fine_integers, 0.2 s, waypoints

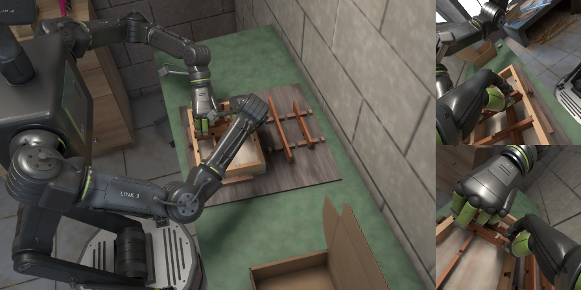R 494 74 88, -7 10 -99, 0 99 10, 2, tips 15 37 124, 24 54 125, 6 54 125, -10 43 56, -22 42 51. L 384 72 88, -7 -15 -99, 0 99 -15, 2, tips 15 -37 125, 24 -54 126, 6 -54 125, -10 -43 56, -22 -41 51. Base. Camera 389 -744 1021, 3 62 -78, 98 -17 -10
49385,7358,8759,-9,-30683,-1596,184,1526,3702,12433,2432,5379,12532,563,5394,12531,-1037,4300,5604,-2196,4190,5087,38396,7221,8816,-117,-30630,2365,193,1488,-3717,12460,2361,-5390,12625,620,-5429,12484,-968,-4314,5565,-2187,-4140,5090,0,0,0

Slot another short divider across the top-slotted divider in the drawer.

49330,7343,8409,-2,-30677,-1750,0,1822,6405,11232,2031,3876,11831,563,4097,11832,-1051,4329,5592,-2139,4146,5164,38422,7189,8475,-131,-30641,2367,0,1891,-6607,11164,1960,-3686,11824,534,-4377,11925,-978,-4344,5550,-2153,-4141,5087,-25,-17,1
